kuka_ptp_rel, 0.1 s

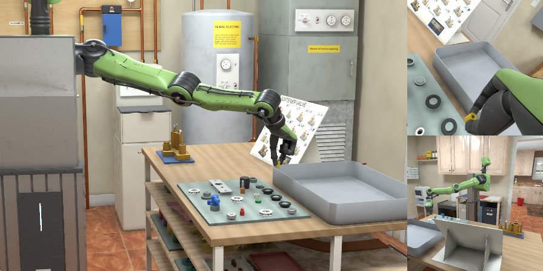R joints 130 121 23 -82 -71, -168 -754 965, 5 10 -99, 53 -84 -6, 3, tips 15 33 124, 16 57 125, 6 44 67, -10 41 60. Torso joints 742. Base. Camera -2006 -235 1401, 97 -14 -18, -15 -99 0

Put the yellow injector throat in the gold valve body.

PTP_REL {A1 -2.04, A2 -2.10, A3 -0.91, A4 -1.03, A5 2.86}
GRIP(0.0)
